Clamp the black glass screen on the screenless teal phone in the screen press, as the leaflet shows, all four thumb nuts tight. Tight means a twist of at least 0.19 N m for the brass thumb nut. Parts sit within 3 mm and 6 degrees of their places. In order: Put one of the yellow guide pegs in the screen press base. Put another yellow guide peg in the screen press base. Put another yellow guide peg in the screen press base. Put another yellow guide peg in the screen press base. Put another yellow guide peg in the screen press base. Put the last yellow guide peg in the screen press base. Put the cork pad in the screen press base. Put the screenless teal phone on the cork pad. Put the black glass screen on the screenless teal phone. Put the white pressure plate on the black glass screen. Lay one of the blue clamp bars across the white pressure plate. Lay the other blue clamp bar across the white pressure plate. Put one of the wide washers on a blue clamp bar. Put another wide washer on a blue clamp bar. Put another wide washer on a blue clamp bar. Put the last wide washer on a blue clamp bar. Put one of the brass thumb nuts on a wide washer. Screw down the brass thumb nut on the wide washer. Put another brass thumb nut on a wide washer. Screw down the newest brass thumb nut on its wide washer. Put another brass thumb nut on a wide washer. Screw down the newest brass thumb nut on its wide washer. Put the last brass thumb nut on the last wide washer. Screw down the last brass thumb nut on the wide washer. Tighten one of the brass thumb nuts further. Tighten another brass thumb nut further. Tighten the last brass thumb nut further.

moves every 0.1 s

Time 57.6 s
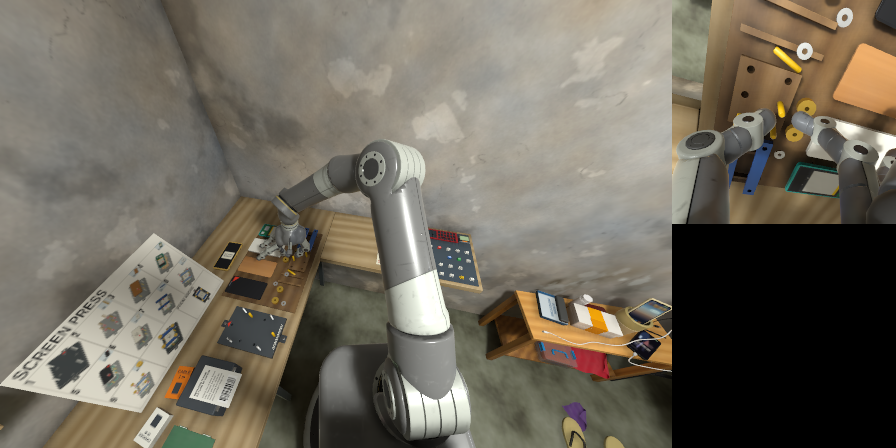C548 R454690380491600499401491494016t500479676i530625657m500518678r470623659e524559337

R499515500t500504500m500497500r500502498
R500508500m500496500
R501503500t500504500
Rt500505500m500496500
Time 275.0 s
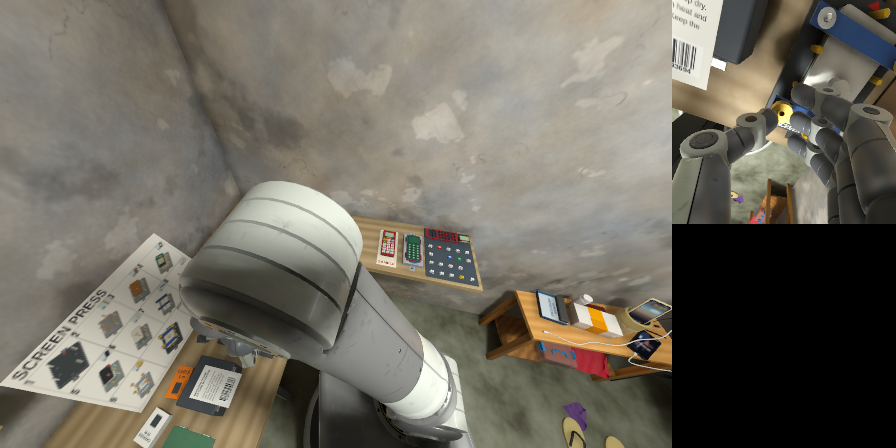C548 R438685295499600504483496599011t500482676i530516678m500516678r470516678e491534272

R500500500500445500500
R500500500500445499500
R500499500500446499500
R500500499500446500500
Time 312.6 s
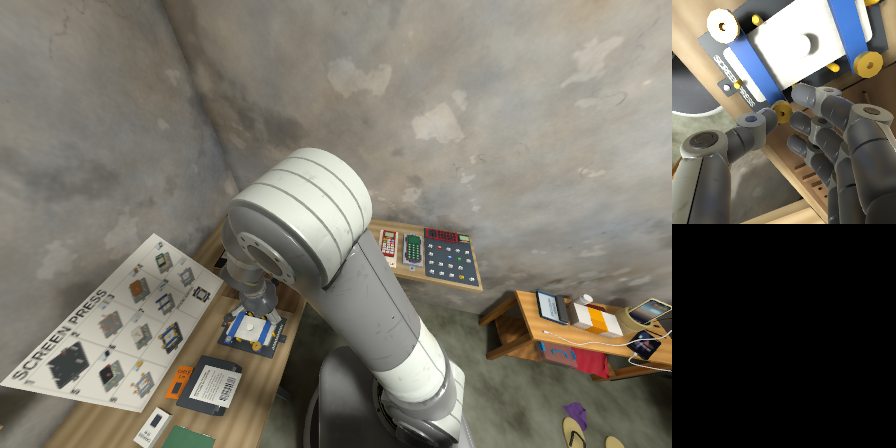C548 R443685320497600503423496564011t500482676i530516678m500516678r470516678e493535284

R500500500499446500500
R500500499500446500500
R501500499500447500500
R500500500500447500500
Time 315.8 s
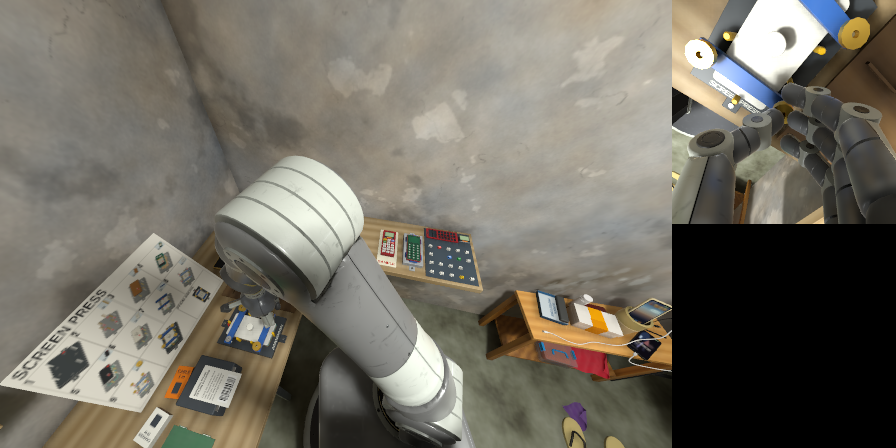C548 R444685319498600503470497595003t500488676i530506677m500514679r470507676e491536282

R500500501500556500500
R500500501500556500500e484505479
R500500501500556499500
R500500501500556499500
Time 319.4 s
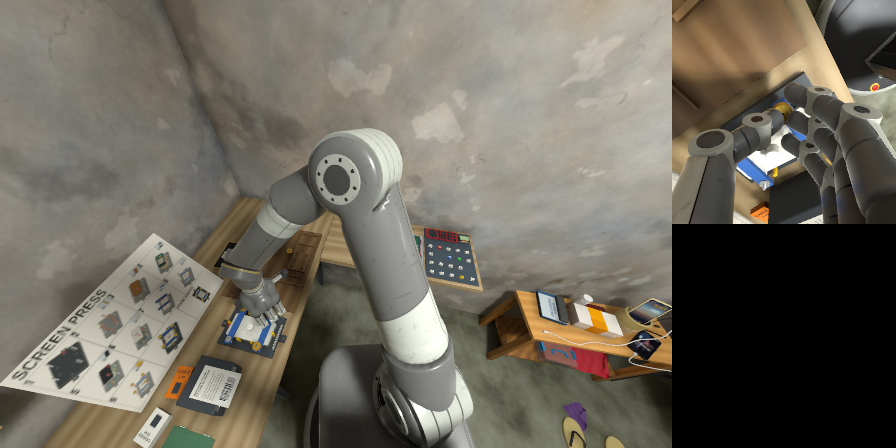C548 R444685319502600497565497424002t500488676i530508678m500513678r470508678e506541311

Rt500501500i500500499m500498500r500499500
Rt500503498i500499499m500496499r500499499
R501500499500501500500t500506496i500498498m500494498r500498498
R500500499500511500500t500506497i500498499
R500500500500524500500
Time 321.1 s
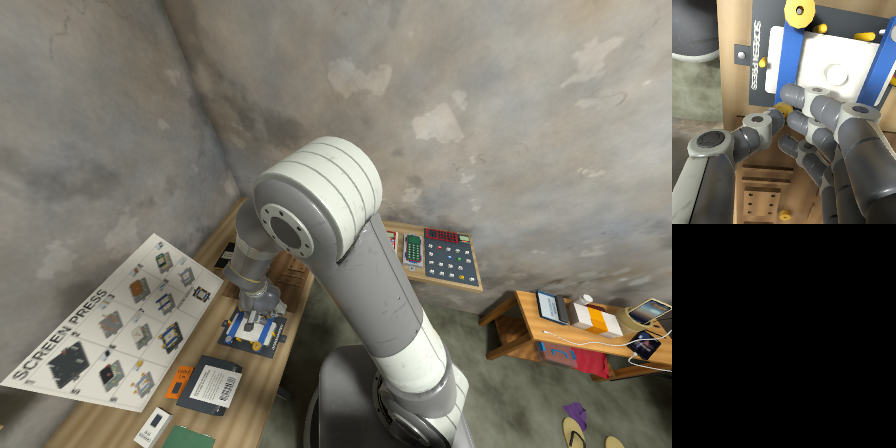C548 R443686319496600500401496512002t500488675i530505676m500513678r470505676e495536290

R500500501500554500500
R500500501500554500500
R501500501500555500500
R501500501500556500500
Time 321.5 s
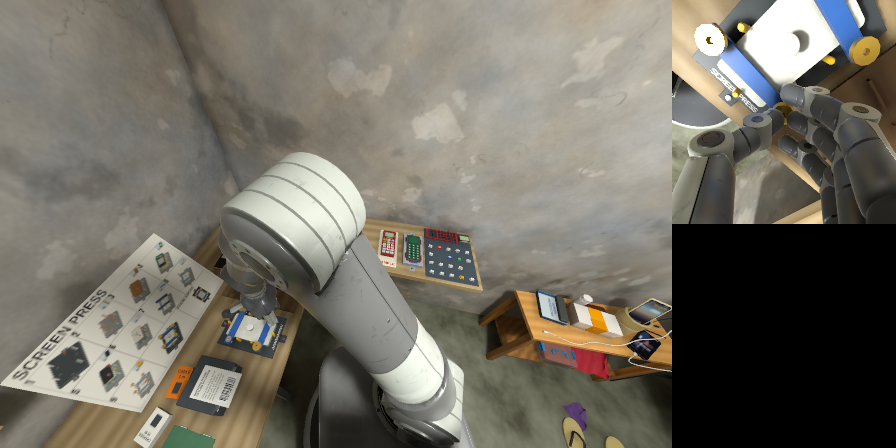C548 R443686319498600503453497588002t500488675i530505676m500513678r470505676e491536282

R501500501500557500500
R501500501500557500500
R501500501500557499500e484507478
R501500500500557499500
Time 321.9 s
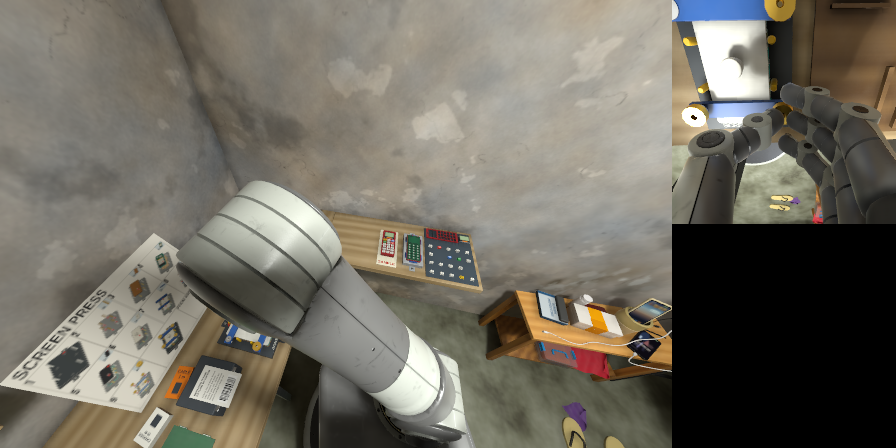C548 R444686320500600503528497596002t500488676i530505676m500513678r470505676e485538274

R501500500500557500500
R501500500500557500500
R501500500500551499500t500505497i500501500m500495498
R501500500500540499500t500501499i500505501m500498499r500504501
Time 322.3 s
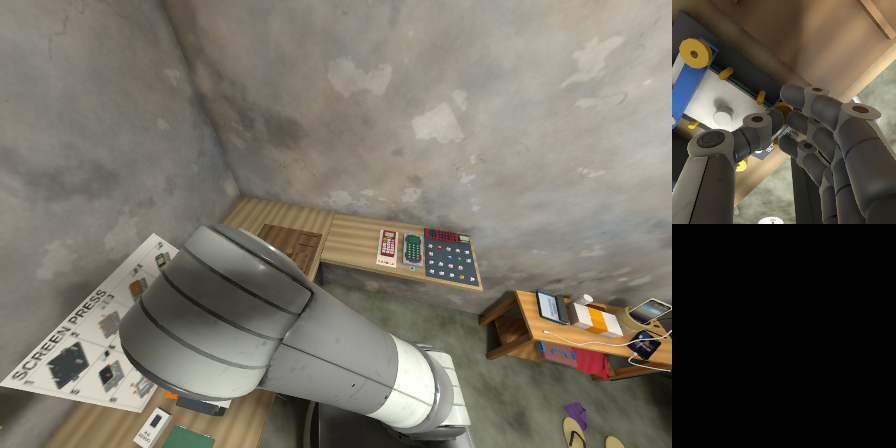C548 R444685319502600501592497540002t500488676i530505676m500513678r470505676e479541266

R501500500500521500500t500496500i500509502m500502500r500509502
R501499500501495500500t500494501i500510502m500503500r500510502
R500498500501472500500t500494501i500507501r500508501
R500499500500455500500r500504500
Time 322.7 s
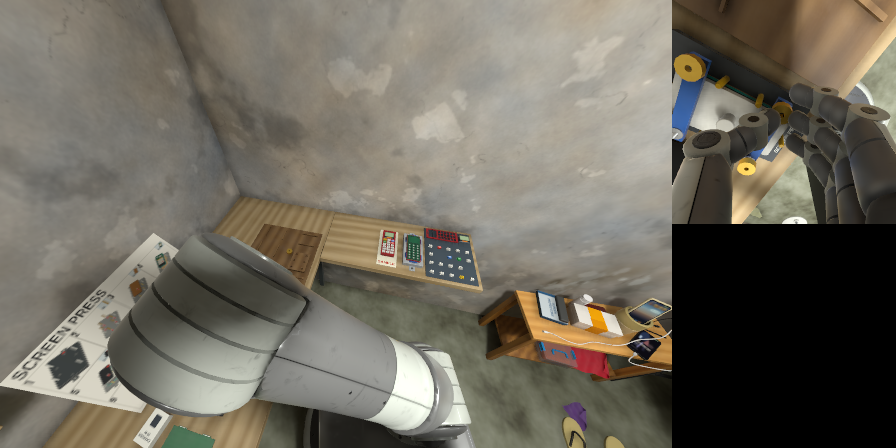C548 R444685319503600501594497533008t500483676i530515678m500515678r470514678e479541266

R500500501500447500500t500498500
R500500500500444500500
R500499499500444500500
R500499500500445500500
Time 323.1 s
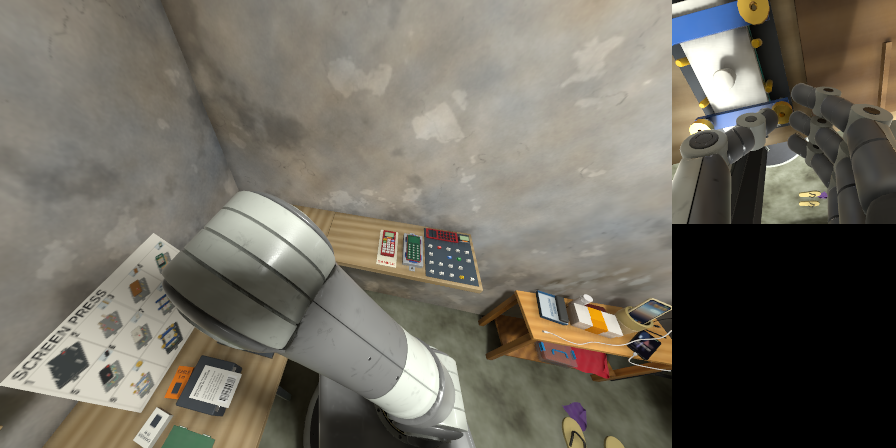C548 R444685320501600503547497588011t500482676i530516678m500516678r470516678e485538274

R500500501500445500500
R500500500500445500500
R500500500500445500500e511497515
R500499500500445500500
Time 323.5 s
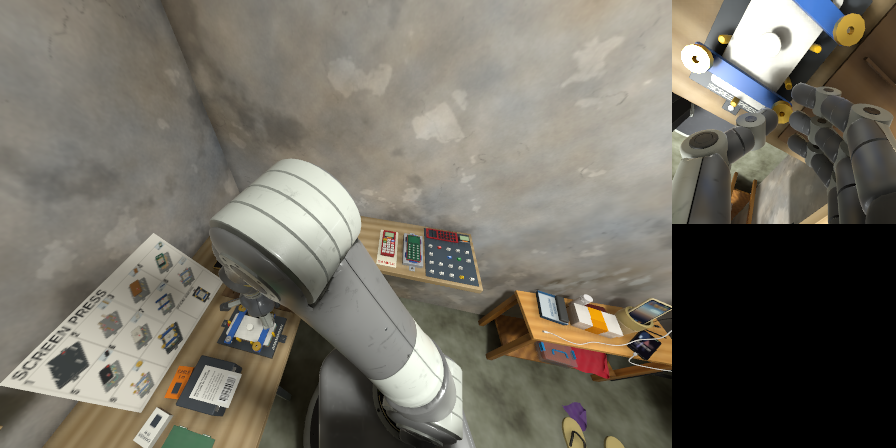C548 R444685320499600504464496593011t500482676i530516678m500516678r470516678e491536281

R500500499500445500500
R500500500499445500500
R500500500499445500500
R500500500500445500500
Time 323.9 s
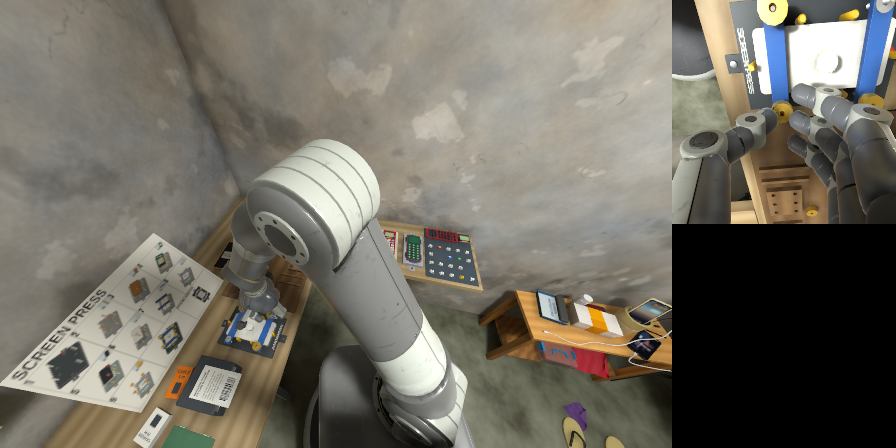C548 R443685319496600501403496523011t500482676i530516678m500516678r470516678e496536290

R500500499500445500500
R500500499500445500500
R501500500500445500500
R501500500500445500500e508503516
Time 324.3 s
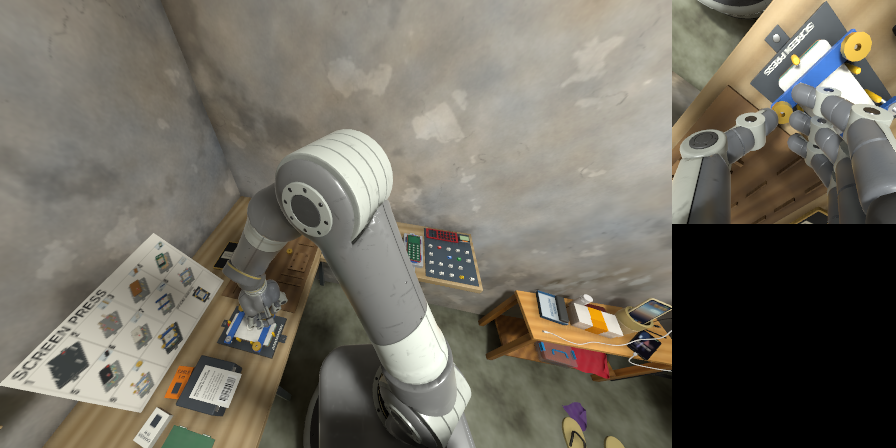C548 R443685319497600499413497450011t500482676i530516678m500516678r470516678e500537298

R500500500500445500500
R500500500500445500500
R501500500500445500500t500505500i500495500m500494500r500495500
R501500500500445500500
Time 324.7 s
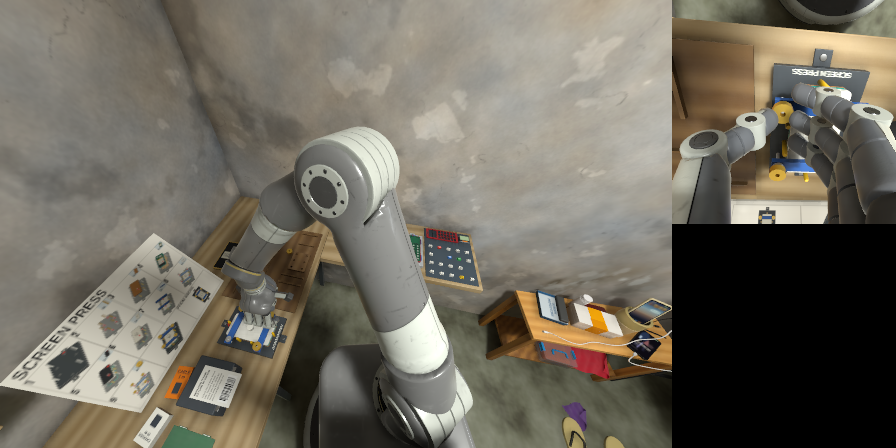C548 R444685319499600497481497402011t500482676i530516678m500516678r470516678e504539305

R500501500500450500500t500505500i500494500m500494500r500495500
R500501500500461500500t500505500i500494500m500499500r500495500e502504509
R500501500500481500500t500505500i500495500m500499499r500495500
R500501500500506500500t500501499i500499499m500496498r500500499
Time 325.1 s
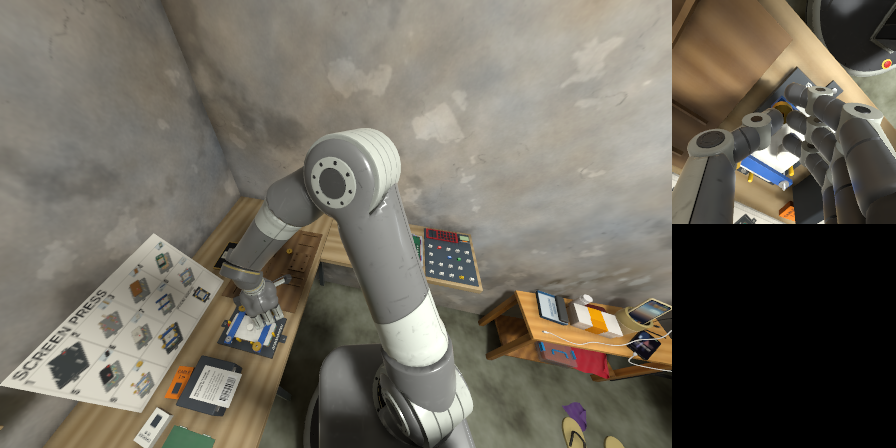C548 R444686319501600497547497412002t500487676i530508678m500513679r470509678e505541310

R500501500500528500500t500503498i500500499m500494498r500500499
R500501500500545500500t500506497i500499499m500492498r500499499
R500500500500553500500t500507497i500498499m500492497
R500500500500556500500
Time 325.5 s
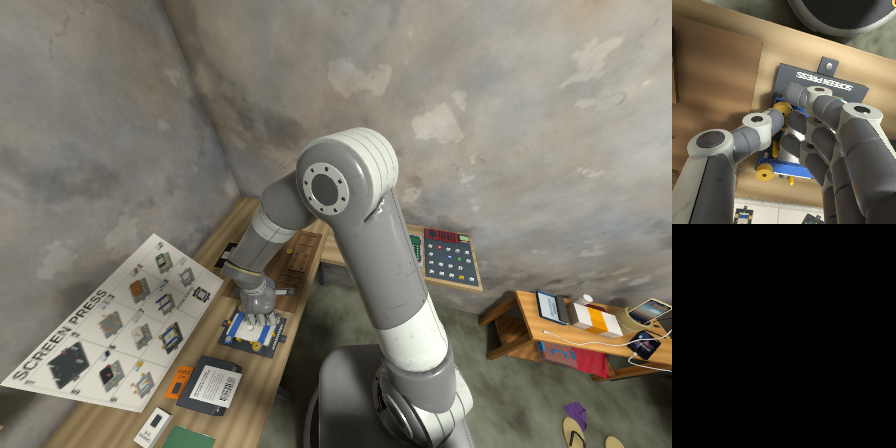C548 R444686319499600497488497401001t500488676i530507677m500513679r470508677e503539305

R499500500500556500500
R500500500500556500500
R500500500500555500500e490496481
R500500500500555500500
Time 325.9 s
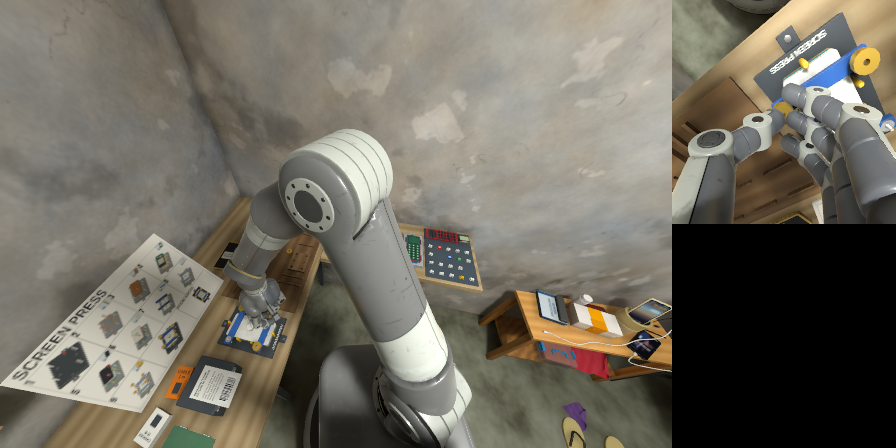C548 R443686319497600498417496445001t500488675i530506677m500513679r470507677e499537298

R500500501500555500500
R500500501500556500500
R500500501500555500500
R500500501500555500500
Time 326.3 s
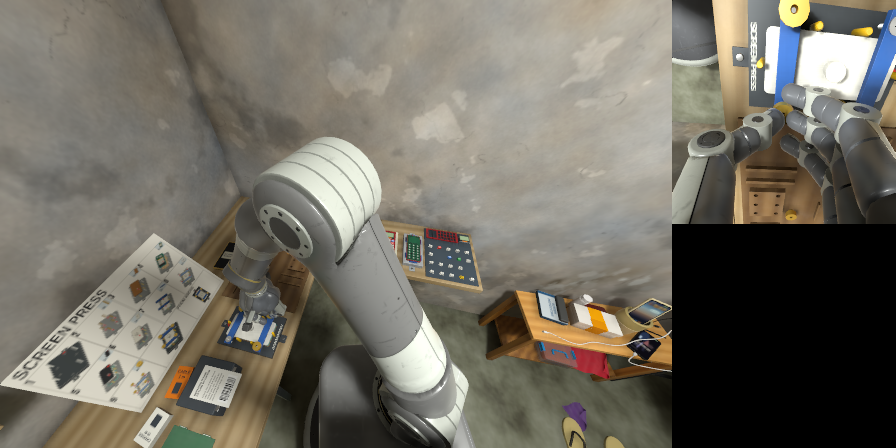C548 R443686319497600501404496527001t500488675i530506677m500513679r470507677e495536290

R500500501500555500500
R500500501500555500500e487502479
R500500501500555500500
R501500501500555500500
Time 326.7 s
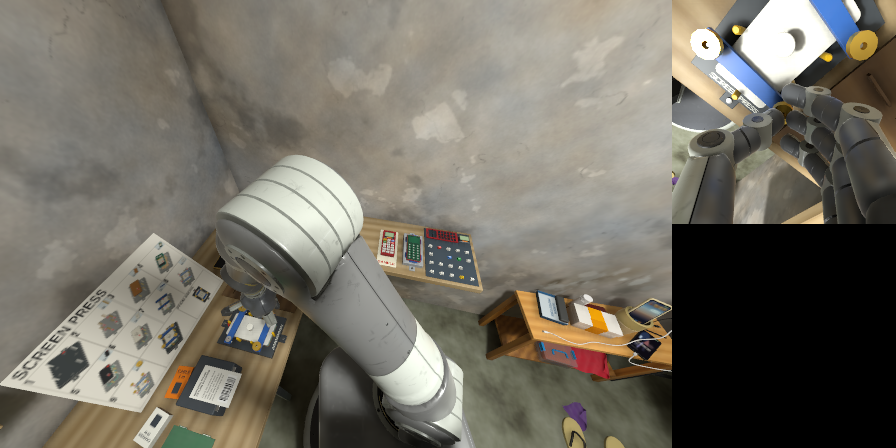C548 R443685319498600502449497586001t500488675i530506677m500512679r470507677e490536282

R501501501501556500500
R501501500501556499500
R501500500500555499500
R501500500500555500500
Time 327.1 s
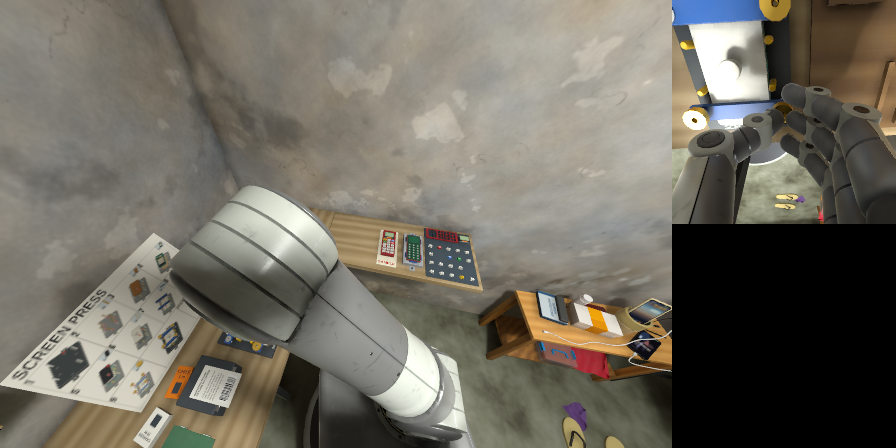C548 R444685320501600503542497591001t500488675i530506677m500512679r470507677e484538273

R501501500500555500500
R501501500500555500500e484509480
R501500500500550499500t500505498m500494498
R501500500500538499500t500501498i500504500m500497498r500504500
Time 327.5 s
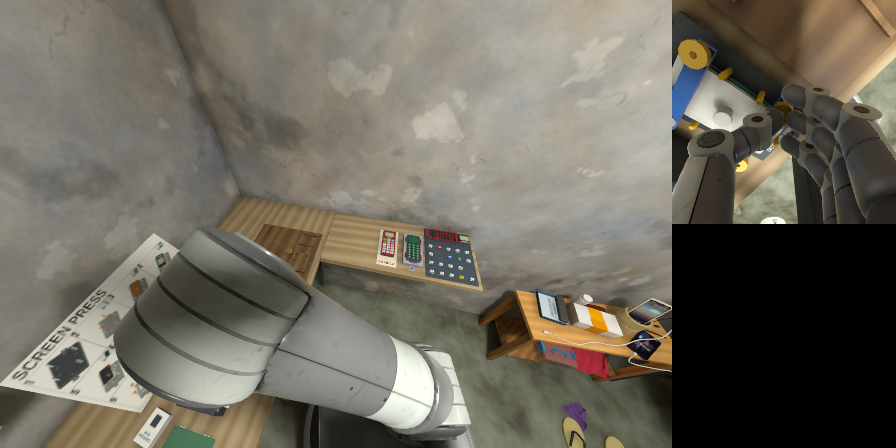C548 R444686319502600501592497538001t500488676i530506677m500512679r470507677e478542265

R501500500500524500500t500496500i500508501m500502499r500507501
R501500500501511500500t500494500i500509501m500504499r500508501
Rt500494501r500506501
hold
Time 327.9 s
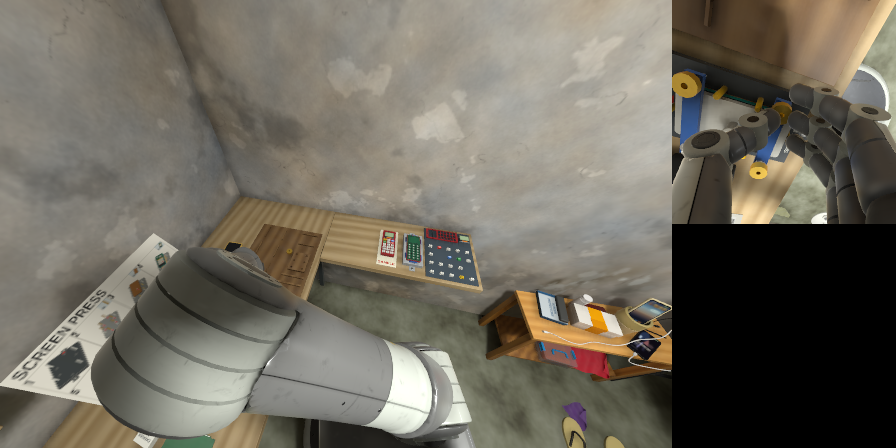C548 R444686319503600500600497508008t500483676i530515678m500515678r470515678e477543263

Rt500498500
R500497500t500498500i500503500m500502500r500503500
R500489501500499500500t500498500m500502500r500502500
R501484510500494500500
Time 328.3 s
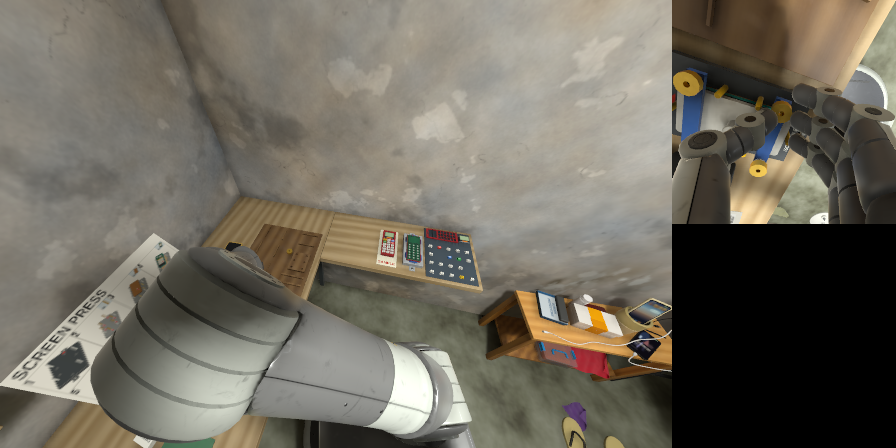C548 R444685319503600501600497508012t500481676i530517678m500517678r470517678e478542262

R502485525500486500500
R502489540500478499500
R503493551500471499500
R504496557500467500500
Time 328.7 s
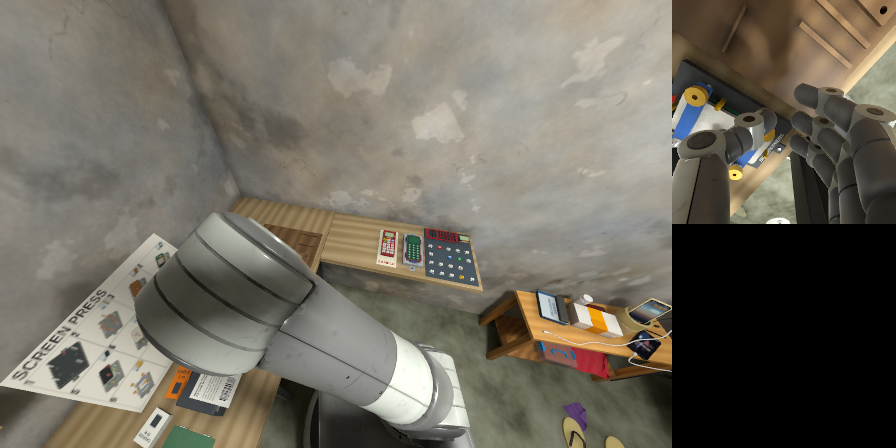C548 R445678336504600502592496540015t500480676i530518678m500518678r470518678e480542273

R504498559500466500500
R504500559500467500500
R504502558501467500500
R504504558501467500500
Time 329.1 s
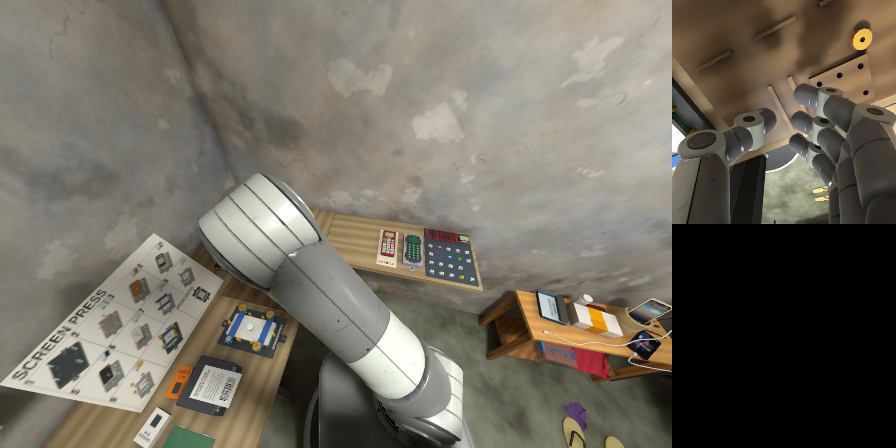C548 R446678362503600503559496580015t500480676i530518678m500518678r470518678e480547292

R504507557501467500500
R504511554501469501500
R503514547501473501500
R502515535501479501500
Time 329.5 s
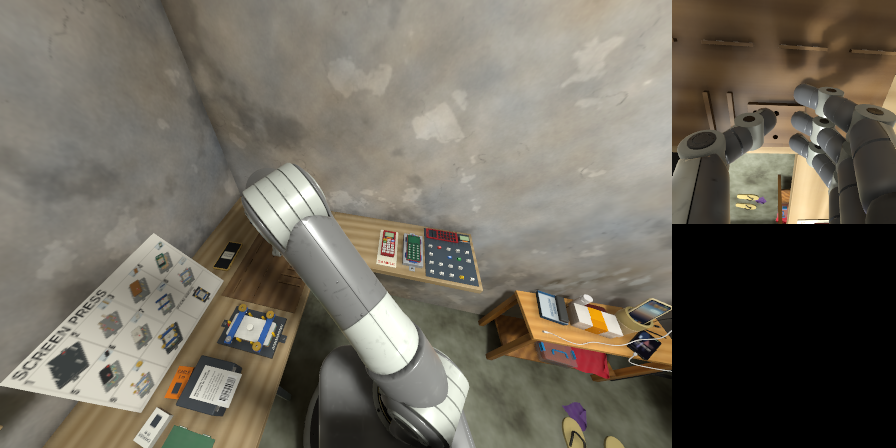C548 R447683386501600504516495599015t500480676i530518678m500518678r470518678e482556311

R501515520501488501500
R500512508501495501500
R500506502
hold
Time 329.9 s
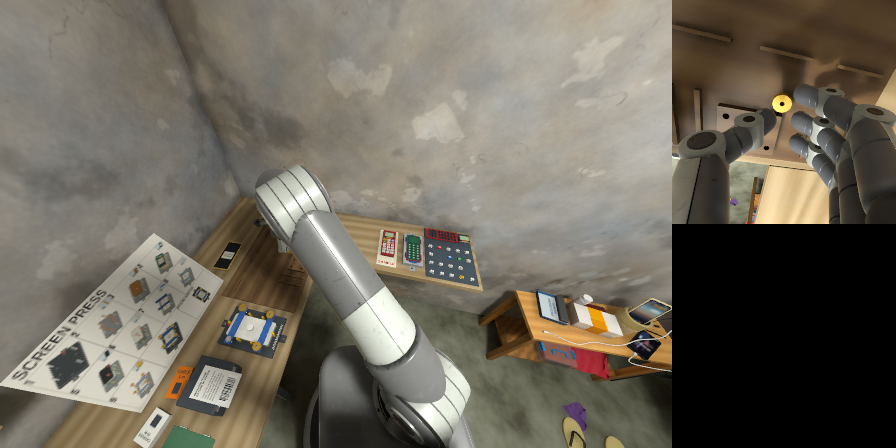C548 R448688392500600505505495600015t500480676i530518678m500518678r470518678e483561317

R500500500501500500500
hold
hold
R500507500
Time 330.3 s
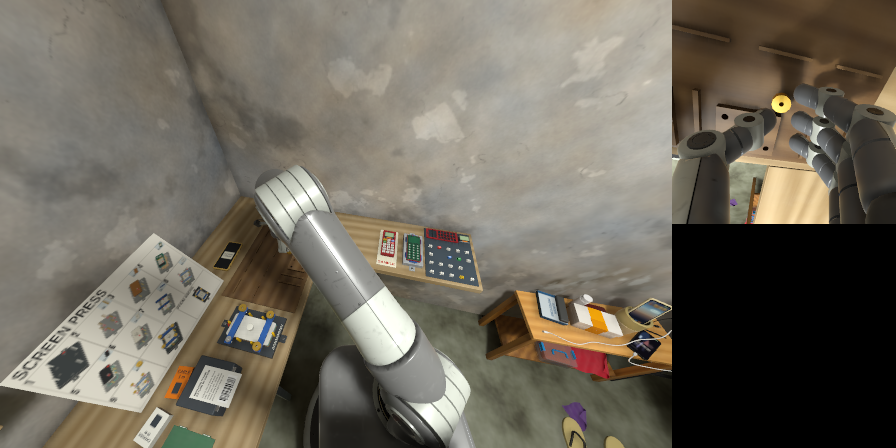C548 R448688392500600506504494600015t500480676i530518678m500518678r470518678e482561316

R500515500
R500517500
R500513500t500504500i500497500m500496500r500496500
R501507500t500505500i500496500m500495500r500495500
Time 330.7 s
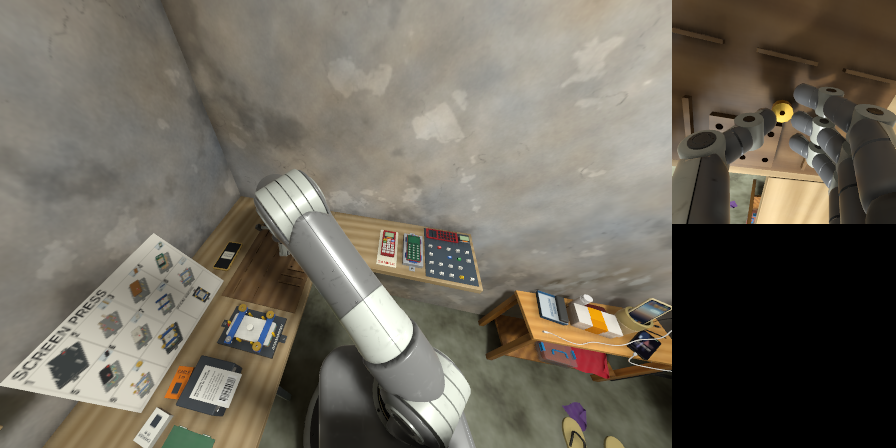C548 R448694392500600506505494600015t500480676i530518678m500518678r470518678e481564318

R500502500t500505500i500496500r500495500
R500501500t500505500i500496500m500495500r500495500
Rt500505500i500496500m500495500r500495500
Rt500505500i500496500m500499500r500495500
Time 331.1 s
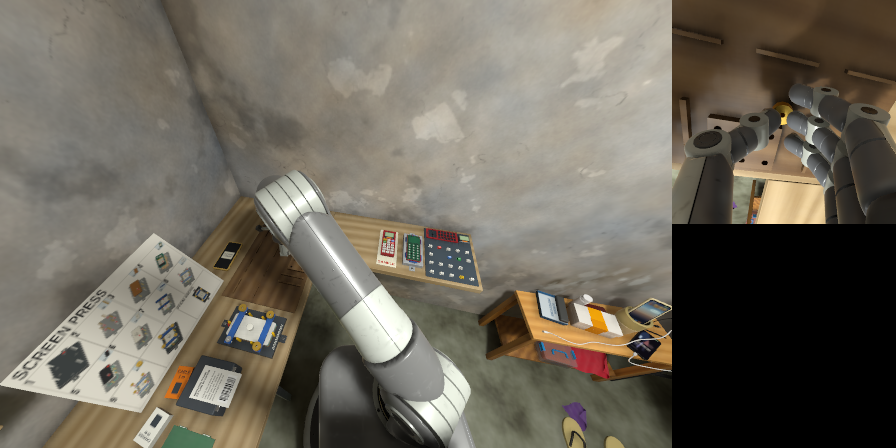C548 R447695392500600506505494600005t500485676i530514678m500513678r470512678e481564319

Rt500506500i500496500m500500499r500496500
Ri500496500r500497500
Rt500501499i500501500m500498499r500499499
R501500500t500503498i500500499m500495499r500499499
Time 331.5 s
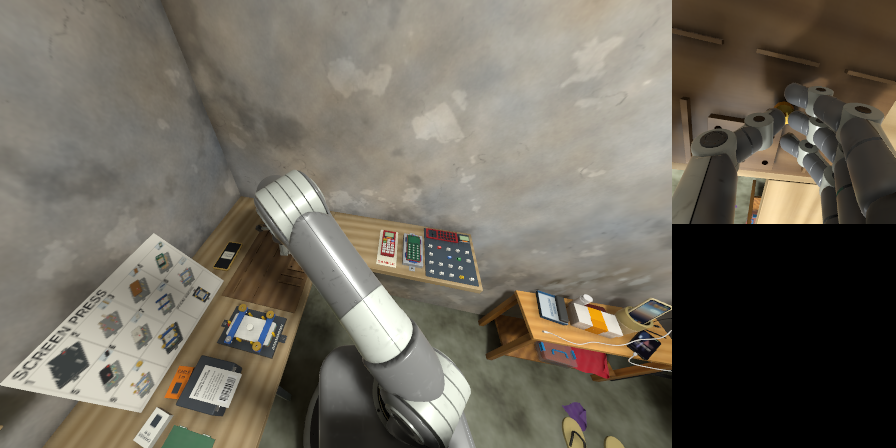C548 R447695392500600506504494600002t500489676i530509678m500514679r470507678e481564319

R501496500t500504497i500500499r500499499
R500490499500499500500e499495495
R497482493500496500500t500504498
R493476484500491500500m500494498r500499500
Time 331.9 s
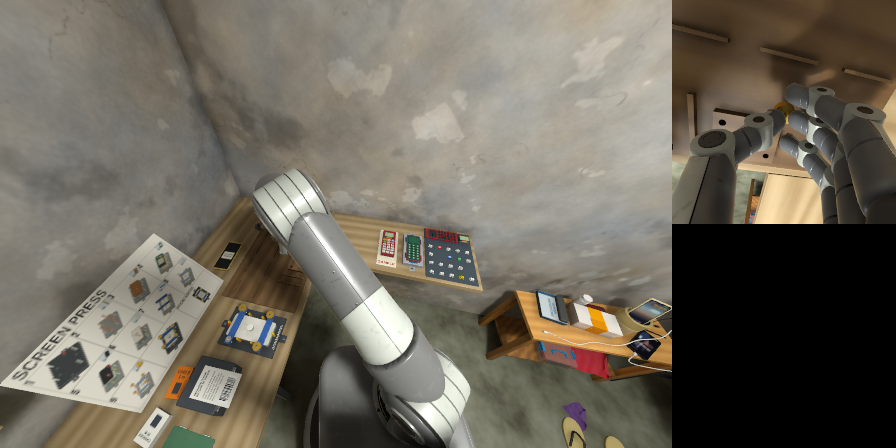C548 R447691391500600506502494600002t500490675i530509677m500515679r470506677e481562316

R489474470500484500500
R485476459500477500500
R482482453500474500500
R480486451500472499500
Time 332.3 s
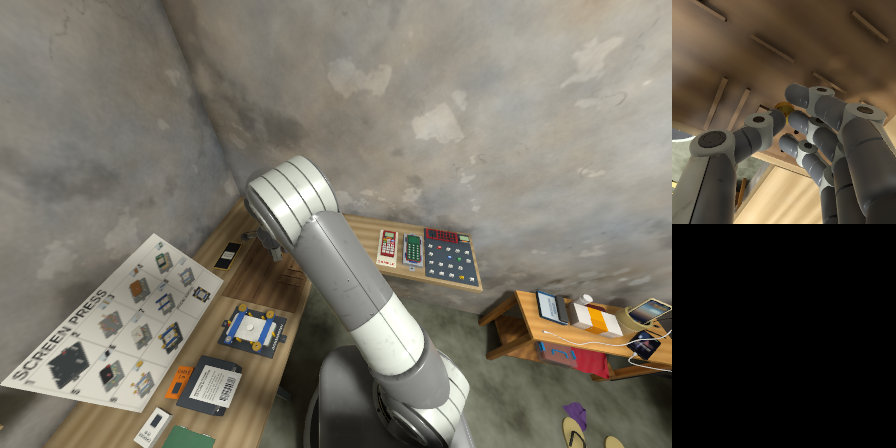C548 R442682377498600506475493597002t500490675i530509677m500515679r470506677e485550306

R480489450499472499500
R480491450499472500500
R481494450500472500500
R481495450500472499500
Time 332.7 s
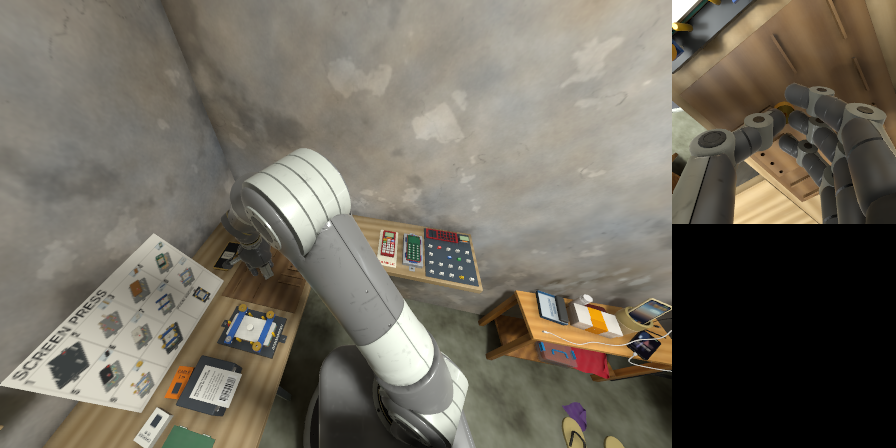C548 R433677354495600505436493577002t500490675i530509677m500515679r470506677e489542297

R480496450499472499500
R480498450499472500500
R481500450499472500500
R481500450500472500500
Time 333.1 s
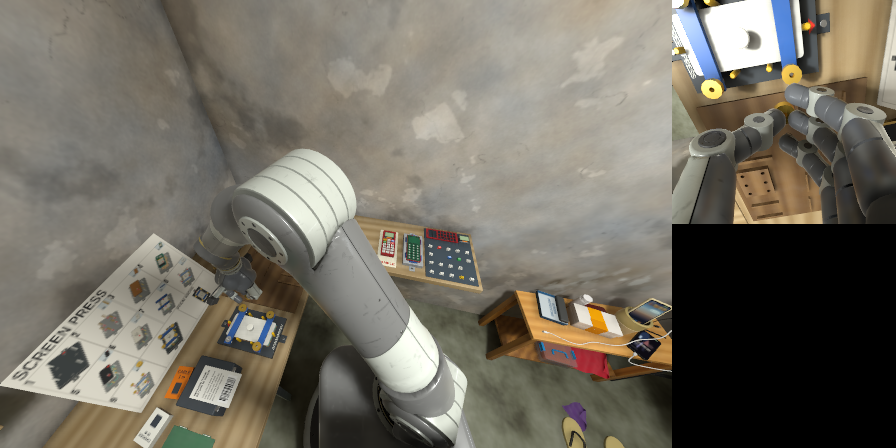C548 R424676329494600502407494537002t500490675i530509677m500515679r470506677e490539291

R480501450500472500500
R481503451499473500500e493501488
R484505458499477500500
R487507466500481500500
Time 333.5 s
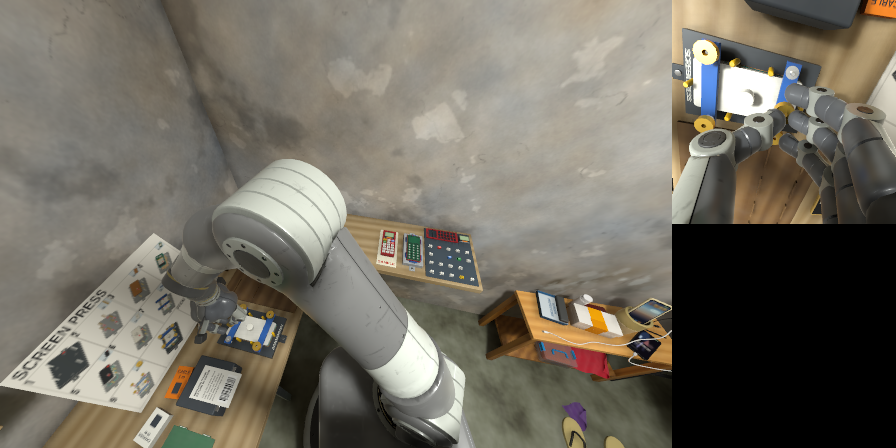C548 R416677310494600500400494501002t500490675i530509677m500515679r470506677e487539285

R491508477500487500500
R495507486499493500500
R498504494
hold
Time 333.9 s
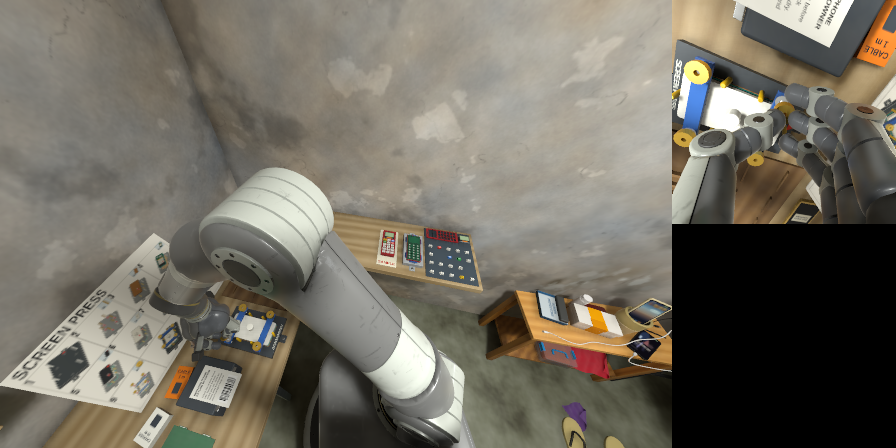C548 R413680300494600499402494484002t500490675i530509677m500515679r470506677e485541285

hold
R502503500501500503500
R503505500502500505500
R502506500
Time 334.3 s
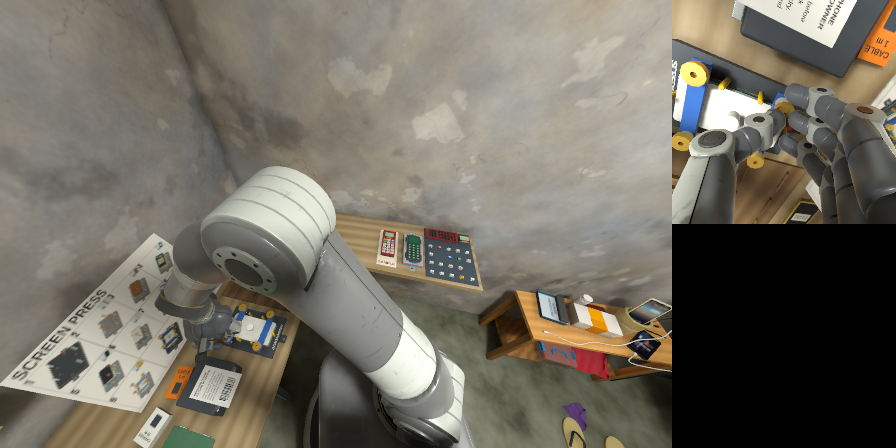C548 R413682300491600500402491484002t500490675i530509677m500515679r470506677e485540284

R501506500
R500507500500500501500
R500506500
R501504500
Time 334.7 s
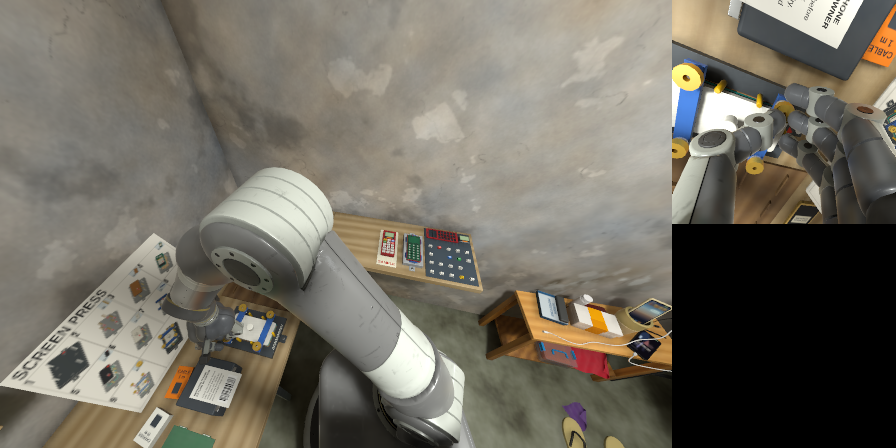C548 R413684300489599501402489484000t500490675i530509677m500512678r470506677e484541285

hold
hold
R500501499500512500500t500505498i500498500m500496498r500499499
R500501499500526499500
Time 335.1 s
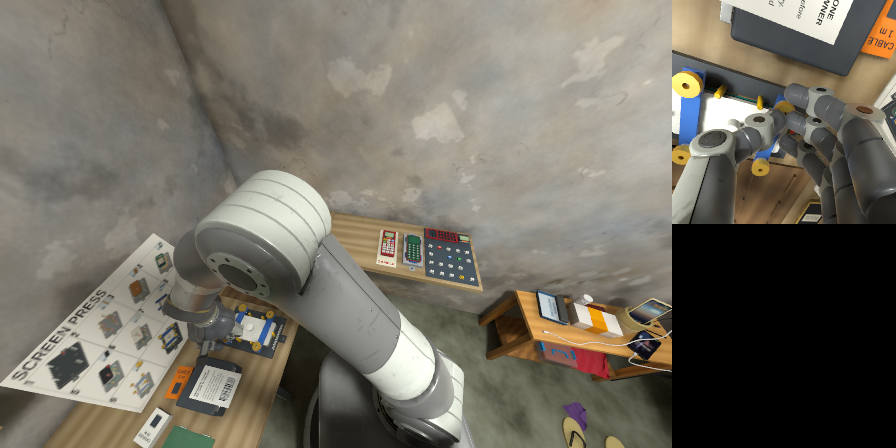C548 R414685300489599501401489491000t500490675i530509677m500511678r470505677e484541284

R499500498500537499500t500506498
R498500498500545500500r500499500
R498500498501551500500
R497500499501554500500
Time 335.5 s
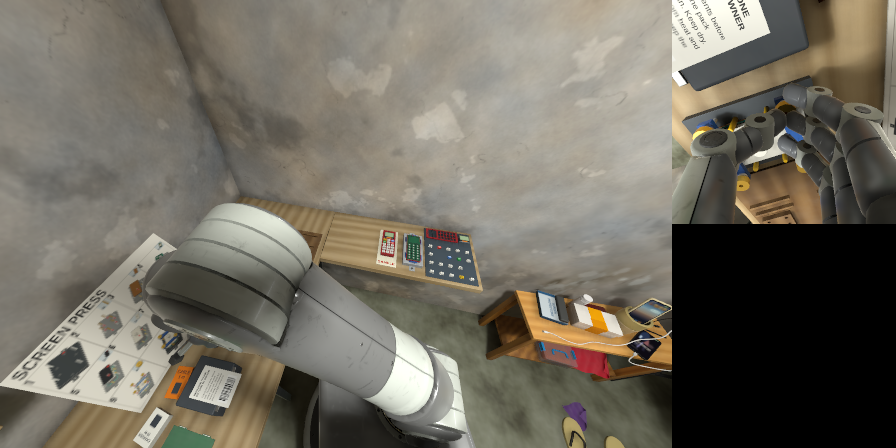C548 R414685300493599507417490554000t500491675i530508677m500511678r470504677e480541273

R496500499500555500500
R497500500500556500500
R497500501501557500500
R497500501501557500500e484514474
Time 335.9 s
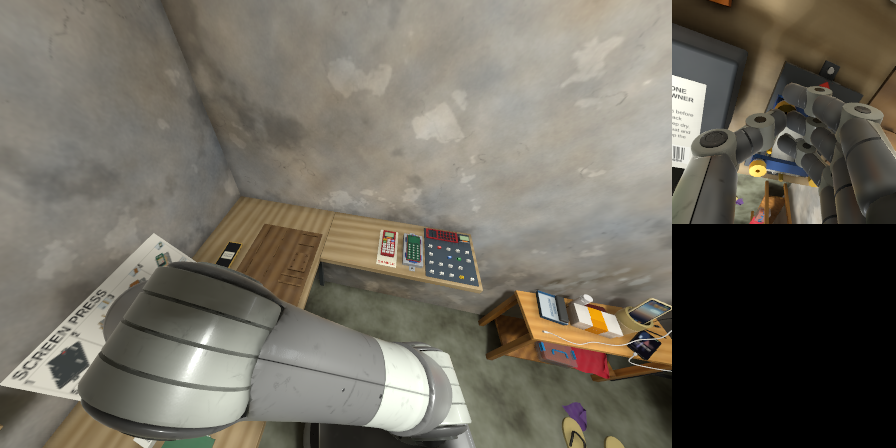C548 R413685299501600510487490599000t500491675i530507677m500511678r470504677e474545262

R497500502500557500500
R498500503500558500500
R499501504501558500500
R499501503501557500500
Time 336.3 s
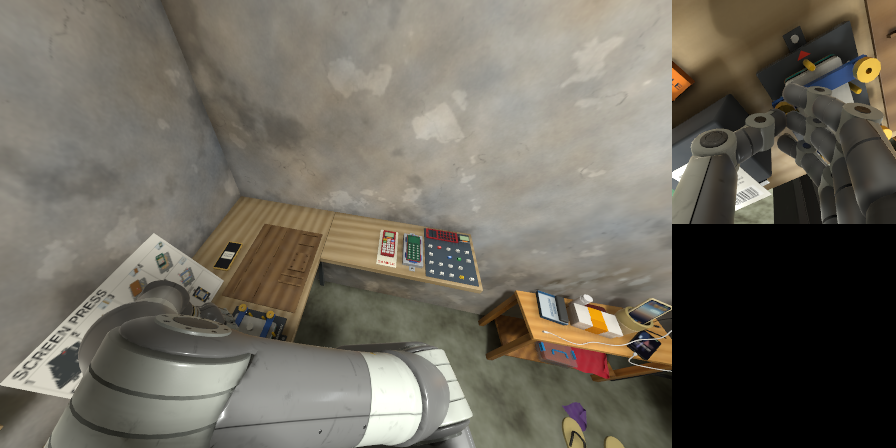C548 R412685300509599505576490564000t500491675i530507677m500511677r470504677e468552253

R500500503500557500500
R501500503500557500500
R502501503500557500500e490515487
R502501503500557500500
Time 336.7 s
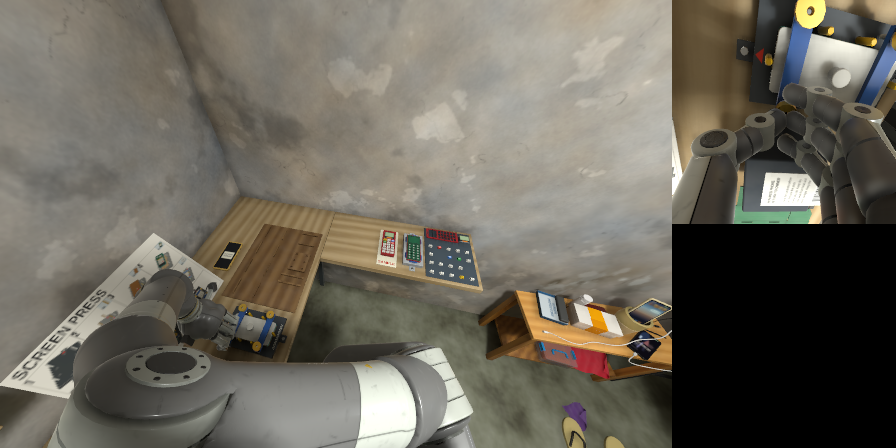C548 R412685301509600496598491483000t500491675i530507677m500511677r470504677e464557248

R502501502499550500500t500503498i500501500m500498499r500502500e495507496
R502501501499538500500t500498500i500504501m500501500r500506501e499501502
R503500500501516501500t500492501i500507501m500504501r500511502
R504499497505491503500t500491501i500508501m500506501r500510501e512485500
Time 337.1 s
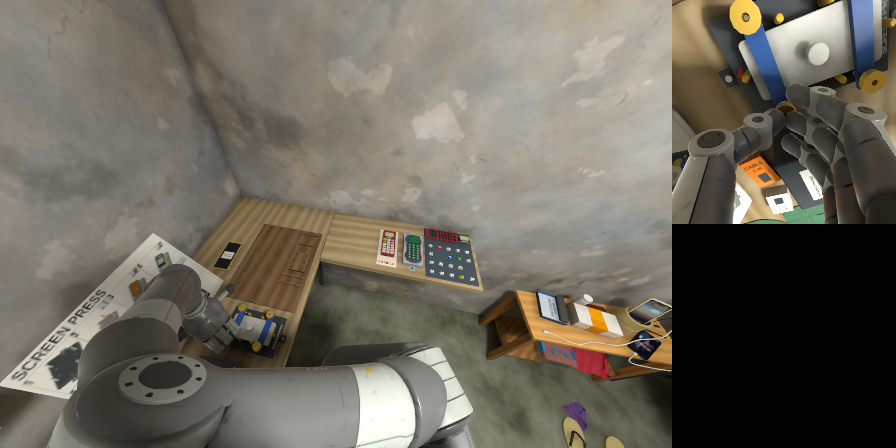C548 R412684301505600494583493445001t500487675i530512678m500512677r470511678e463559246

R504499496505469504500m500506501e516478509
R502499499502455502500i500503500m500506501e513482516
R500499501501448501500m500502500
R499499500500447500500
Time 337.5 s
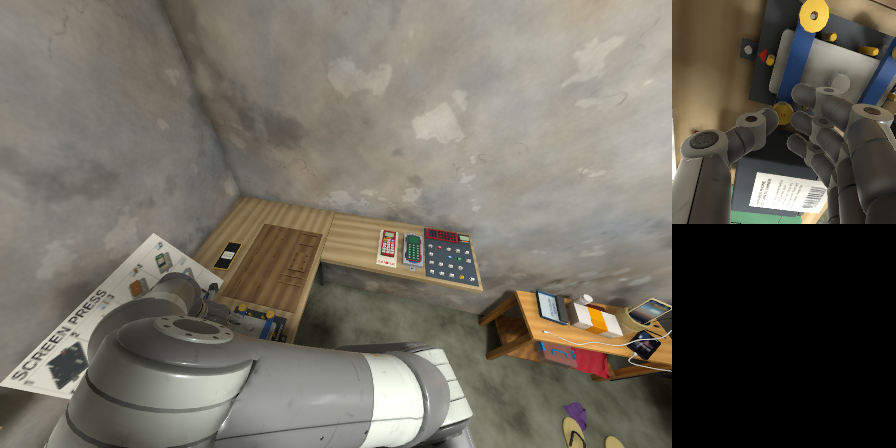C548 R413684301503600500599497512012t500482676i530516678m500517678r470515678e469551252

R500499500500447500500m500499500
R500500501500447500500
R500500501500447500500
R500500500500447500500
